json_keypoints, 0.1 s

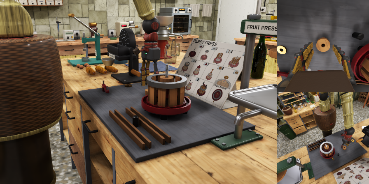R 609 -101 894, 0 0 -100, 0 -100 0, 68. Base. Camera -98 -1048 1234, 53 79 -31, 83 -56 0
{"arm": {"points": [609.1, -100.7, 1013.5, 608.7, -56.6, 893.5, 608.6, -145.0, 893.5]}, "base": [0.0, 0.0, 0.000]}

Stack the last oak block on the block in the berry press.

{"arm": {"points": [608.7, -100.9, 1007.4, 608.3, -56.5, 887.5, 608.1, -145.0, 887.4]}, "base": [-0.1, -0.1, 0.000]}
